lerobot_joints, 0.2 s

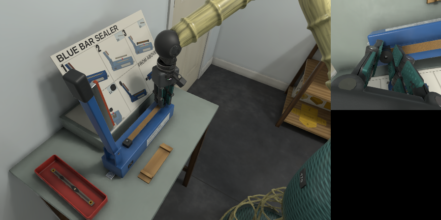R joints 136 27 42 106 -52 -62 86, 712 -107 96, 0 1 -100, 56 83 1, 23. Torso joints 459. Camera 503 452 657, 23 -66 -72, -91 -40 8
{"j1.pos": 136.1, "j2.pos": 26.6, "j3.pos": 41.9, "j4.pos": 105.8, "j5.pos": -52.4, "j6.pos": -62.0, "j7.pos": 85.9, "grip.pos": 20, "t1.pos": 458.7}

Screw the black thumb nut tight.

{"j1.pos": 138.9, "j2.pos": 23.4, "j3.pos": 37.1, "j4.pos": 105.6, "j5.pos": -47.7, "j6.pos": -58.7, "j7.pos": 108.4, "grip.pos": 0, "t1.pos": 460.0}
